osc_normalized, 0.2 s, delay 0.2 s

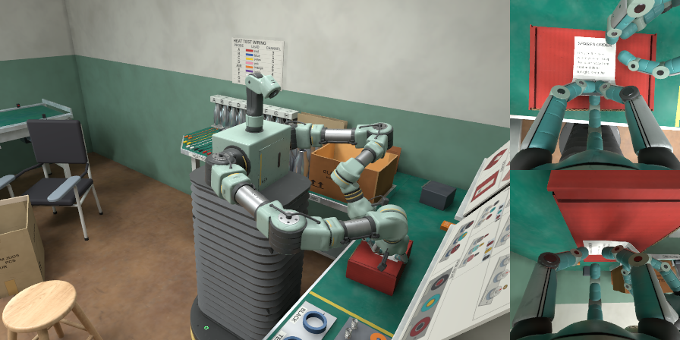R 582 -8 107, -3 62 -79, -88 36 31, 24, tips 0 -20 146, 17 10 146, -17 10 147. L 508 29 100, 54 -2 -84, 47 -82 32, 0, tips 0 7 146, 6 -3 144, -8 -5 145. Base. Camera 756 -1010 801, -53 74 -41, 81 59 1

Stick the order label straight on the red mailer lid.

[0.001, 0.001, -0.033, -0.003, -0.009, 0.003, 0.66, 0.000, 0.000, 0.000, 0.000, 0.000, 0.000, 0.000, 0.000, 0.000, 0.000, 0.000, 0.000, 0.000, 0.000, 0.000, 1.00, 0.000, 0.000, 0.000, 0.000, 0.000, 0.000, 0.000, 0.000, 0.000, 0.000, 0.000, 0.000]
